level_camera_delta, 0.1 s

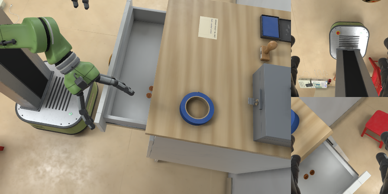R -95 603 212, 57 67 -47, -75 20 -63, 126, tips 18 -74 147, 18 69 148, -18 69 148, -18 -74 147. L -191 569 631, 0 100 0, -17 0 -99, 126, tips 18 74 147, 18 -74 147, -18 -74 147, -18 74 147. Camera 719, 2 93 37, 100 -2 0

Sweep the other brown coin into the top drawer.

R483492473499501500500t500500500i500504499m500504499r500500500 L501500500500500500500
